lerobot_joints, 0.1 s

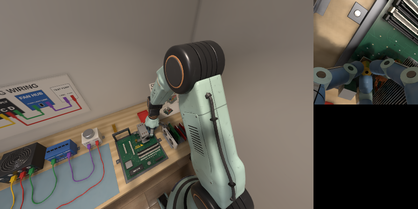R joints 2 25 119 17 34 -110, 394 29 58, -7 16 -98, -7 98 17, 9, tips 0 -12 146, 12 7 146, -10 6 146. Torso joints 292. Base. Camera 43 172 697, 63 -33 -70, -47 -88 0
{"j1.pos": 1.5, "j2.pos": 24.8, "j3.pos": 119.1, "j4.pos": 16.7, "j5.pos": 34.5, "j6.pos": -110.3, "grip.pos": 6, "thumb_x.pos": 0.0, "thumb_y.pos": -11.5, "thumb_z.pos": 146.2, "index_x.pos": 12.3, "index_y.pos": 7.2, "index_z.pos": 146.1, "middle_x.pos": -9.5, "middle_y.pos": 5.6, "middle_z.pos": 146.2, "t1.pos": 291.8, "forward.pos": 0.0, "left.pos": 0.0, "turn_left.pos": 0.0}

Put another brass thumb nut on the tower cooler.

{"j1.pos": 1.7, "j2.pos": 24.8, "j3.pos": 119.6, "j4.pos": 17.5, "j5.pos": 33.6, "j6.pos": -104.3, "grip.pos": 0, "thumb_x.pos": 0.0, "thumb_y.pos": 0.5, "thumb_z.pos": 139.2, "index_x.pos": 2.3, "index_y.pos": 1.2, "index_z.pos": 141.1, "middle_x.pos": 2.5, "middle_y.pos": -4.4, "middle_z.pos": 137.2, "t1.pos": 291.8, "forward.pos": 0.1, "left.pos": 0.0, "turn_left.pos": 0.0}
